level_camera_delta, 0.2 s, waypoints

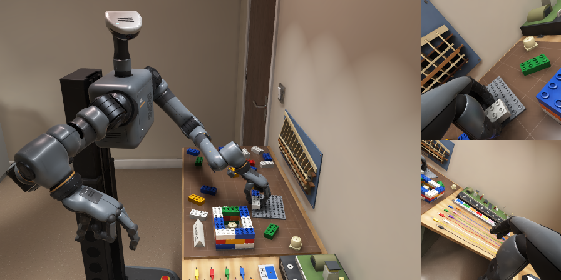R -215 503 617, 0 100 0, 100 0 -8, 96, tips 17 -13 122, 29 106 123, 6 107 125, -13 40 67. L 193 775 1186, 0 100 0, -99 0 13, 28, tips 17 -24 124, 26 -69 124, 6 -68 125, -13 -42 58. Base. Camera 825, 1 40 92, 100 -2 0

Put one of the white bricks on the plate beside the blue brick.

R500500500t500500500r500500500 L501508501500500500486t501493499i500503499m500504499r500501501 B500500500
